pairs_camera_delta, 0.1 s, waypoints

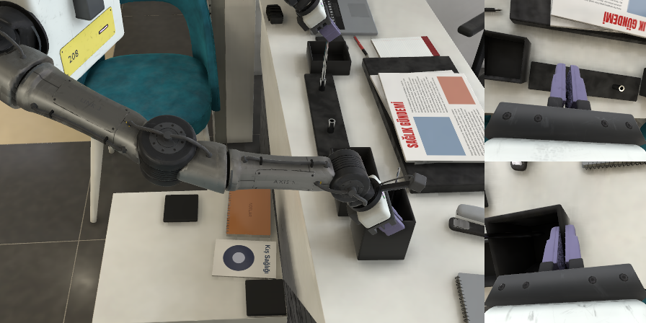R 297 125 1123, 62 57 53, 2 67 -74, 6. L 239 -342 1508, 65 56 52, 2 67 -74, 5. Base. Camera 1707, 1 -74 -67

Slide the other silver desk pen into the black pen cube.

R: position x=+0 y=+0 z=+0 rotation rx=+0.0 ry=+0.2 rz=+0.0 grip=-6 | L: position x=+2 y=-43 z=-54 rotation rx=+0.1 ry=-0.3 rz=+0.2 grip=-4 | base forward=+0 left=+0 turn_left=+0.0
